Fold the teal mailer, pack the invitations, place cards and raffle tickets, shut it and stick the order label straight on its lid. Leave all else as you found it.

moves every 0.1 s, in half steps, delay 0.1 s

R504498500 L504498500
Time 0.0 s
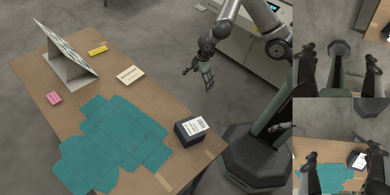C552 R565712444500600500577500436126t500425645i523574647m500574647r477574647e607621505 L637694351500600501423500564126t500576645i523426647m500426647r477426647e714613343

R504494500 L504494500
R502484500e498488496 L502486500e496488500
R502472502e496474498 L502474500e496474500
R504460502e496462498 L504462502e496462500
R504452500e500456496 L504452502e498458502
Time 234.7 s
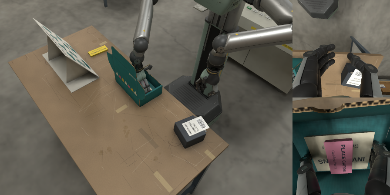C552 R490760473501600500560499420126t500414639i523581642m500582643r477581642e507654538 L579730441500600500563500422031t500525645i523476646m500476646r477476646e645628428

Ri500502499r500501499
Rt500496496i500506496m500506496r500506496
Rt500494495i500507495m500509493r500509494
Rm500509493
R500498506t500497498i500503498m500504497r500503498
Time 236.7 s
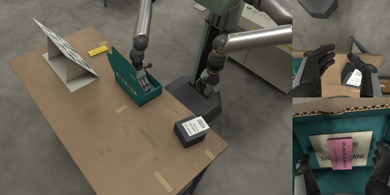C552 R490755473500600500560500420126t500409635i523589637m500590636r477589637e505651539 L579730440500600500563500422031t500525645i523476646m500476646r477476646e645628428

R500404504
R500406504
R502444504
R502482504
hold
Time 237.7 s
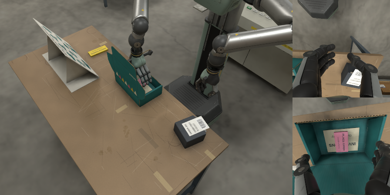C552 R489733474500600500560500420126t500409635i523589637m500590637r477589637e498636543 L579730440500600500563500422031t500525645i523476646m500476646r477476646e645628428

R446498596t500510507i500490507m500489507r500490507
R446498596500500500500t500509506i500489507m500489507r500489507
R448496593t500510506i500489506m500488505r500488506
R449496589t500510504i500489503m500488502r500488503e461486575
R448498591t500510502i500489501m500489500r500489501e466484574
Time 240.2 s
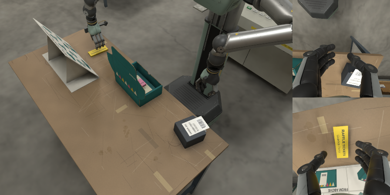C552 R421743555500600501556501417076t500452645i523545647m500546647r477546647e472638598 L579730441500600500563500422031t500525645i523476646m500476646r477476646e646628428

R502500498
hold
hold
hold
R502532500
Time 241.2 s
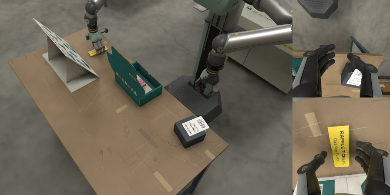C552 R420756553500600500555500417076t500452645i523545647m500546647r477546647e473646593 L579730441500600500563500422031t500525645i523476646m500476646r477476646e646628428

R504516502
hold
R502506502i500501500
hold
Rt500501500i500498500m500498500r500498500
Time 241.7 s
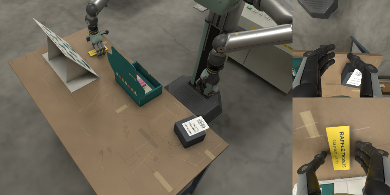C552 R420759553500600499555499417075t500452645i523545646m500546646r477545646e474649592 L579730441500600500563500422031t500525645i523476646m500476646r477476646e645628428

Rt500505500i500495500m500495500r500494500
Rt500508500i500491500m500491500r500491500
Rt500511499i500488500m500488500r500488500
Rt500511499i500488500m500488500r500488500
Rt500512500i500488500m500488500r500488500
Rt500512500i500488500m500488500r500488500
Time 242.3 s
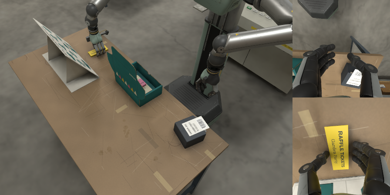C552 R420759553500600499555499417057t500461645i523536646m500536646r477536646e474649591 L580730440500600500563500422031t500525645i523476646m500476646r477476646e645628428

Rt500501500i500499500m500499500r500500501
Rt500506499i500499500m500499500r500498500
Rt500513497i500496499m500496499r500495499
Rt500517495i500492498m500492498r500491498
R502504508t500515496
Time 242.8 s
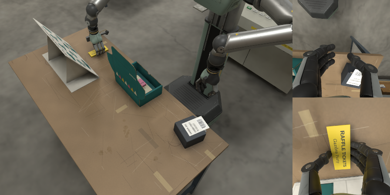C552 R420759553500600499555499417046t500467645i523531647m500531646r477531646e474649592 L580730441500600500563500422031t500525645i523476646m500476646r477476646e645628428

Rt500516496i500489498m500489498r500488498
R502502508
hold
R502500506
hold
R502498506
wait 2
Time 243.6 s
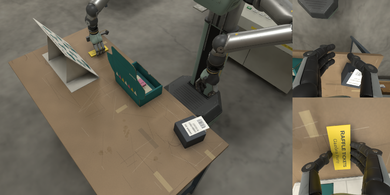C552 R420759553500600499555499417045t500468644i523530646m500530646r477530646e474649592 L579730441500600500563500422031t500525645i523476646m500476646r477476646e646628428

hold
R502480504
R502456502e494466502
R502426500
R506404498
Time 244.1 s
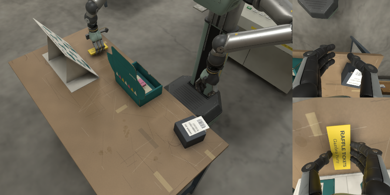C552 R420753553500600500555500417045t500468645i523530646m500530646r477530646e473645594 L579730441500600500563500422031t500525645i523476646m500476646r477476646e646628428

R523404487
R542414471502498500500
R563448456502496500500
R577480443
R584496437500496498500
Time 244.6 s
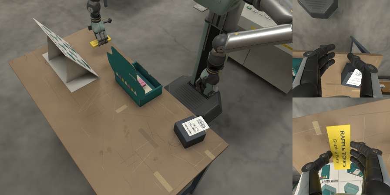C552 R431733546499600500557501418045t500468645i523530646m500530646r477530646e472631600 L579730441500600500563500422031t500525645i523476646m500476646r477476646e646628428

R586498435e504494466
R582498437500498500500
R582498435500496500500
R580500431
R574498425
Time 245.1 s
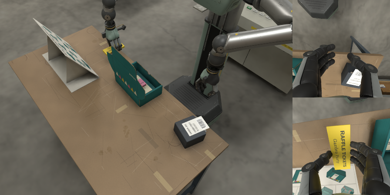C552 R453733527500600501559501419045t500468645i523530646m500530646r477530646e473630592 L579730441500600500563500422031t500525645i523476646m500476646r477476646e646629428

R567498422500498500500
R565498416
R561500414e527506418
R559498412498500500500e537506414
R555496412e543508415 Le496494498
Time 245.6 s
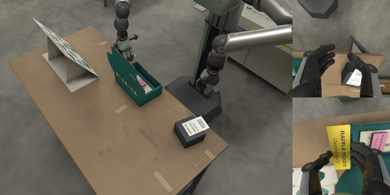C552 R471733504500600501560501420045t500468645i523530646m500530646r477530646e478632573 L579730441500600500563500422031t500525645i523476646m500476646r477476646e646629428

R555498412e551508411
R555500412e557514410
R555502414e565518412
R547510425
R536520442
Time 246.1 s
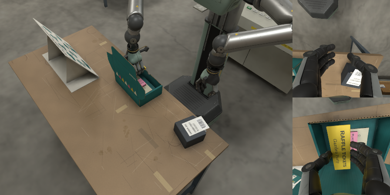C552 R486733479500600501560500420045t500468645i523530646m500530646r477530646e492635550 L579730440500600500563500422031t500525645i523476646m500476646r477476646e645628428

R522518469
hold
hold
hold
hold
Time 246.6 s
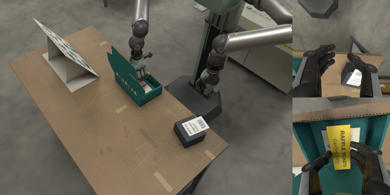C552 R489737473500600500560500420045t500468645i523530646m500530646r477530646e500638541 L579730441500600500563500422031t500525645i523476646m500476646r477476646e645627428

R502498502
R502516502
R500546504
R500560504
R500548504
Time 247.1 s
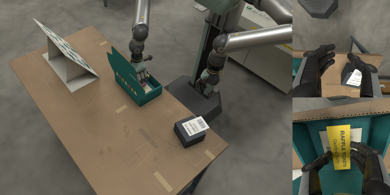C552 R489743473500600501560500420045t500468645i523530646m500530646r477530646e501642541 L580730440500600500563500422031t500525645i523476646m500476646r477476646e645628428

R502534504
R502522504
R502514504
R500504504
hold
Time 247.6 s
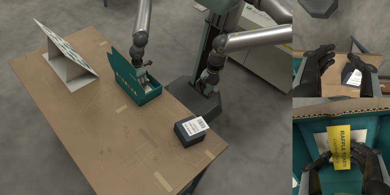C552 R489751473500600500560500420045t500467645i523530646m500530646r477530646e504648539 L580730441500600500563500422031t500525645i523476646m500476646r477476646e645627428

hold
Rt500513497i500494499m500493499r500492498
Rt500504500i500498500m500498500r500497500
Rt500499500i500501500m500501500r500501500
hold
Ri500501500m500501500r500501500
Rt500499500i500501500m500501500r500501500
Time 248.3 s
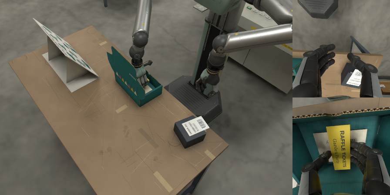C552 R489751473500600500560500420048t500465645i523531646m500531646r477531646e504648539 L579730440500600500563500422031t500525645i523476646m500476646r477476646e645628428

Rt500497500i500503500m500503500r500503500
Rt500493500i500507500m500507500r500508500
Rt500492500i500508500m500508500r500508500
Rt500495500
hold
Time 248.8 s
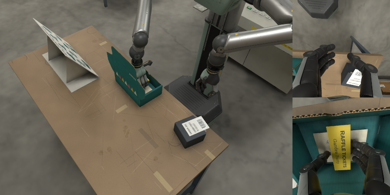C552 R489751473500600500560500420059t500460645i523537646m500537646r477538646e504648539 L579730441500600500563500422031t500525645i523476646m500476646r477476646e645628428

hold
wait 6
R500496508
hold
hold
hold
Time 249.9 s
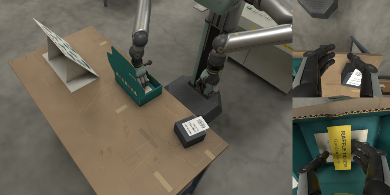C552 R489751473500600500560500420064t500458645i523540646m500540646r477540646e504648540 L579730440500600500563500422031t500525645i523476646m500476646r477476646e645628428

R502474504
R500448504
R498420504
R500408506
R502436506
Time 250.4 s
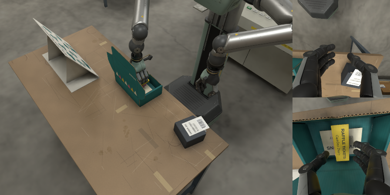C552 R489738473500600500560500420064t500458645i523540646m500540646r477540646e500642541 L579730440500600500563500422031t500525645i523476646m500476646r477476646e645628428

R502478504
hold
hold
hold
hold
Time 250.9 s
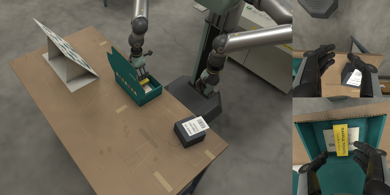C552 R489733473500600500560500420064t500458645i523540646m500540646r477540646e499637542 L579730440500600500563500422031t500525645i523476646m500476646r477476646e645628428

R483486523495488510500t500504500i500497500m500497500r500496500e472478526 L464484500491514509500t500504500i500497500m500496500r500497500
R465472542487476519500t500503500i500498500m500498500r500498500e442460564 L428472494483526517500t500507500i500493500m500493500r500493500
R457466551485472521500t500509499i500496500m500495500r500496500e439456576 L411466493479530521500t500510500i500490500m500490500r500490500
R459466549485470523500t500502500i500498500m500498500r500498500 L411468493479530521500t500510500i500491500m500491500r500491500
R463468544485470523500t500505500i500497500m500497500r500497500 L415470491481530521500
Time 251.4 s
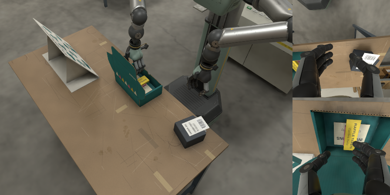C552 R481728481487599491572503431056t500463645i523537646m500537646r477537646e489630554 L564725439487599490548497412046t500532645i523468646m500468647r477468647e640626428

R463468544485472523500t500499500i500499500m500499500r500499500 L415470489481532521500
R461468544485472521500 L415470489479532521500
R459468545485472521500t500498500 L415470491479530521500
R459470547485472523500 L413470491481530521500e474494502
R459468547485470523500 L411468491481532523500
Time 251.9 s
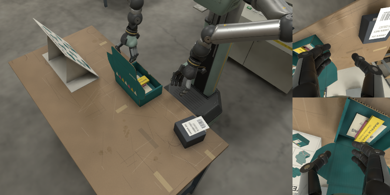C552 R470719492471591472587513452055t500463645i523536646m500536646r477536646e478621576 L540717435464591480521487403055t500538645i523464646m500464646r477464646e633624428

R459468547487472523500e482484591 L415468489479532523500
R459468545485472523500e486488593 L417470489481530521500
R456470537485472523500 L413474487483528519500
R453476523487474519500 L411480487485524517500
R449488485491480515500 L405494484489516513500
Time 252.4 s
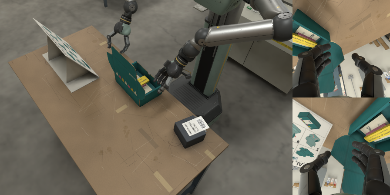C552 R458710502462579452592528474055t500463645i523536646m500536646r477536646e473618601 L515709432442578478498472404056t500538645i523464646m500464646r477464646e626624428

R451502451495490508500 L409504486494508506500
R471504456 L445506489
R493500482 L484502495500500502500
hold
hold
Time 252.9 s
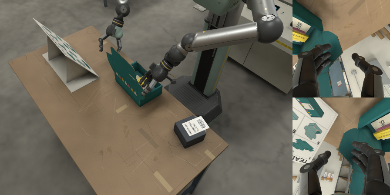C552 R449711495462576447593532479055t500463645i523536646m500536646r477536646e473621602 L499710428437575479494468405056t500538645i523464646m500464646r477464646e614627429

hold
hold
R498504498 L498502500
R498502496 L498500502
L500498502
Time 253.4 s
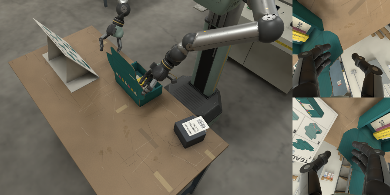C552 R449711495462575447592532479055t500463645i523536646m500536646r477536646e473621602 L499710429437575479494468405056t500538645i523464646m500464646r477464646e614627429

R504498502
hold
L502498502
R504506498498500500500 L498506506502498500500
R513524489498504498500 L491524519504496502500e476508505
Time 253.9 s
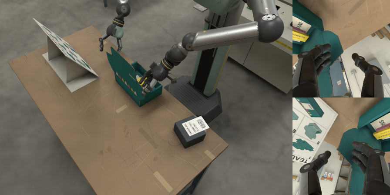C552 R449711495462575446592532479055t500463645i523536646m500536646r477536646e473621601 L499710429437575479494468405056t500538645i523464646m500464646r477464646e614627429

R523538483496506494500e500520466 L486538531504494502500
R525544480496508494500 L484544533506492502500
R523534483494512492500 L488534531510488503500
R521514491489522485500 L497514524518478507500
R520494499485530479500 L503496520525470511500
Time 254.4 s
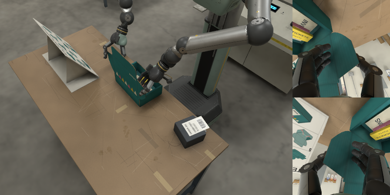C552 R454720490462575446592524469055t500462645i523536646m500536646r477536646e473627595 L496719436437575479503476403056t500538645i523464646m500464646r477464646e607631431

R518486501483532477500 L507488516527468510500
R518488501483534477500 L505488516527466510500
R516488501483534477500 L503488516527466508500t500499499r500502500
R516488501483534477500 L505488516527466508500r500503500
R516486499485534477500e500508494 L505486516527466510500
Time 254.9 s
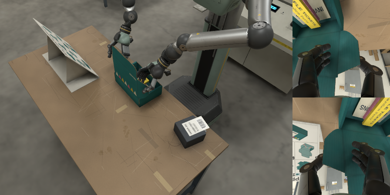C552 R459718490462575446580498441056t500462645i523536646m500536646r477537647e472631597 L497717440437575479534502406056t500539645i523464646m500464646r477462647e609635430

R518486497485534477500t500501501e502506492 L503488518527466510500t500498500
R520488495483534477500e499508490 L501490520527466510500
R524490493483532477500r500499500 L497488524527466510500r500502500
R525490486485530479500 L494488528527470508500r500501500
R525490482487526483500 L490490531522474507500e476504505
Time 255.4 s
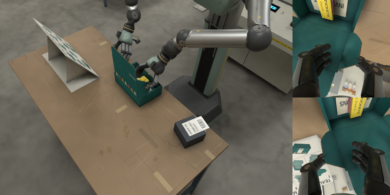C552 R463715489462575446555471422057t500461646i523536646m500536646r477536646e472633596 L497714446437575479559529425056t500538645i523464646m500464646r477466646e609638430

R527494476491518489500 L486494533514482505500r500499500e469500512
R525496476496510492500t500503499r500501500 L484496531508490504500t500497500r500498500
Rt500504499
L498498506t500496500
hold
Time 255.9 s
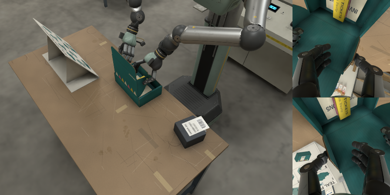C552 R468714484462575446543463418057t500461645i523536646m500536646r477536646e473634591 L493713451437575479567538436057t500539645i523464646m500464646r477465646e604639432

Rt500504499 Lt500496500
Rt500503499 Lt500497500
R504498502502500502500t500501499i500496500m500496500r500496500 L502498502496502498500t500499500i500504500m500504500r500504500
R502500502504498506500i500495500m500495500r500495500 L502500502492502496500i500505500m500505500r500505500
R502500502506498508500t500501500i500495500m500495500 L502500502492502496500t500500499m500505500
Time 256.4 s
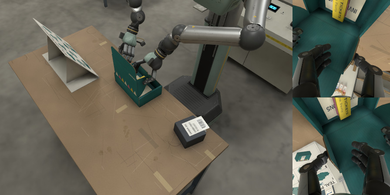C552 R468715484461575447543464417056t500460645i523534646m500534646r477534646e473634590 L494713451438575478567536434055t500539645i523466646m500466646r477466646e604638432

R500500504507498510500t500501500i500495500m500495500r500495500 L502500500490502497500i500505500m500505500r500505500
R502502502507498510500i500495500m500495500r500495500 L504502500490502497500t500499500i500505500m500505500r500505500
R502502502506498508500t500501500i500495500m500495500r500495500 L504502500490502495500t500499500i500505500m500505500r500505500
R500502504508498507500i500495500m500495500r500495500 L504502500490502495500i500505500m500505500r500505500
R500502504509498509500i500495500m500495500r500495500 L502502502490502495500t500499500i500505500m500505500r500505500
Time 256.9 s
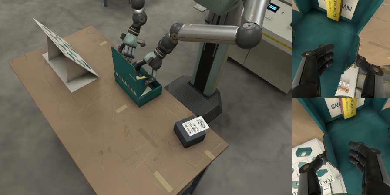C552 R468715485456576451547473416049t500460645i523527646m500527646r477527646e474633586 L494714450440575472567527430049t500540645i523473646m500473646r477474646e600637433

R502502502507498510500i500495500m500495500r500495500 L504502502490502495500i500505500m500505500r500505500
R500502502506498508500i500495500m500495500r500495500 L504502500490502497500i500505500m500505500r500505500
R500502504506498508500i500495500m500495500r500495500 L504502500492502496500i500505500m500505500r500505500
R502502504506498508500i500495500m500495500r500495500 L504502500492502495500i500505500m500505500r500505500
R502502502508498507500i500495500m500495500r500495500 L502502500490500495500i500505500m500505500r500505500
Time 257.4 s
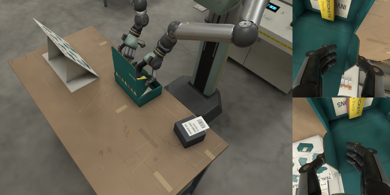C552 R468716485451575455551483416042t500460645i523520646m500519646r477520646e475633582 L495715450443575467566517427042t500540645i523481646m500481646r477481646e597637435

R502502502508498507500i500495500m500495500r500495500 L502502500490500497500i500505500m500505500r500505500
R502502504507498510500i500495500m500495500r500495500 L504502502490502497500i500505500m500505500r500505500
R500502504507500510500i500495500m500495500r500495500 L504502500490502495500i500505500m500505500r500505500
R502500502504500506500i500495500m500495500r500495500 L502500502494502496500i500505500m500505500r500505500
Ri500495500m500495500r500495500 L502498502i500505500m500505500r500505500
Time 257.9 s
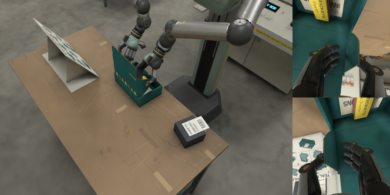C552 R467717486446574460553493415035t500460645i523512647m500512647r477513646e477632577 L495716449446574460566508425035t500540645i523488647m500488647r477488647e593636437

Ri500495500m500495500r500495500 L502498502498500500500i500505500m500505500r500505500
Ri500495500m500495500r500495500 Li500505500m500505500r500505500
Ri500495500m500495500r500495500 Li500501500m500501500r500500499
Rt500506500i500498499m500498499r500499499 Lt500493500i500502499m500502499r500501499
Rt500515498i500496497m500496497r500496497 Lt500485498i500505497m500505497r500504497
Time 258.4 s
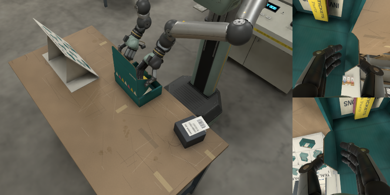C552 R467717486446574460553493415028t500460645i523505647m500505647r477506647e477632576 L495716449446574460565507425029t500540645i523493647m500493647r477493646e592636437

Rt500522495i500493495m500493495r500493495 Lt500478495i500508495m500508495r500509496
Rt500520495i500493496 Lt500480495i500507496m500507496
Rt500518495i500492498m500492498r500492498 Lt500482495i500508498m500508498r500509498
Ri500493499m500493499r500493499 Li500507499m500507499r500507499
Rt500511497i500494499m500493499r500493499 Lt500489497i500507499m500507499r500507499
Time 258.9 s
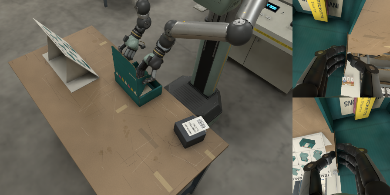C552 R467718486446574460553493415000t500479641i523497642m500497642r477497642e477632576 L495717449446574460566507425000t500521642i523503642m500503642r477503642e592636437

Rt500511497i500493498m500494499r500494499 Lt500489497i500507499m500507499r500506499
Rt500512496
Rt500513496i500494498r500496499 Lt500486495i500506498
Rt500514496 Lt500485495
hold
Rt500515495
Rr500496498
Rm500495497
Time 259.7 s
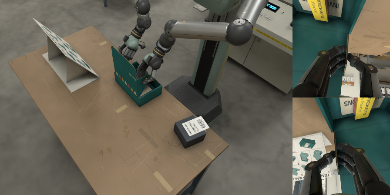C552 R467718486446574460553493415000t500479643i523495644m500495644r477494643e477632576 L495717449446574460566507425000t500521643i523505644m500505644r477506644e592636437

hold
R502498502i500494497 L502496500
L506498500
R511504509496498506500r500495498e502498500 L514502505496500506500
R523512519491498513500 L525510516491500513500e510510495
R534516524487500517500 L532516524487498517500e506518498
R534520526487500517500 L534520526487500517500e510522497
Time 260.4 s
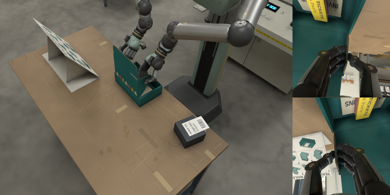C552 R469719488443570457554493416000t500479643i523495644m500495644r477495644e477633576 L498718450443570458565508424000t500521643i523505644m500505644r477505644e594637436

R531526522487500517500 L532526524487500517500e506522498
R529530520487500517500 L529530522487500517500
R527534520487500517500 L527534520487500517500
R525538518487500517500 L525538520487500517500
R523538517487500517500 L521538517489500517500
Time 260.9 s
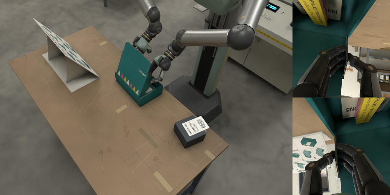C552 R476724493434556450555492417000t500479643i523495644m500495644r477494644e478642574 L505723455433555450564508424000t500521643i523505644m500505644r477505644e594641436

R519540515487500517500i500492496r500495497 L519538513489500517500i500507496m500506497
R513528509491500511500 L512526505491500513500
hold
hold
R502502500
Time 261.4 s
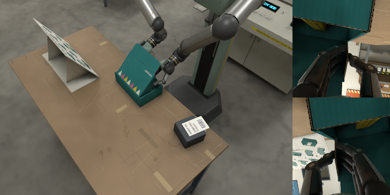C552 R480732496427541445557491418000t500479643i523495645m500495644r477495644e481649570 L509731459427540445563509423000t500521643i523505645m500505644r477505644e580636445

hold
Lt500487495i500506496
Lt500494498i500503498m500503498r500503499
Lt500501500i500499500m500499500r500499500
hold
Ri500492495 Li500499500m500499500r500499500
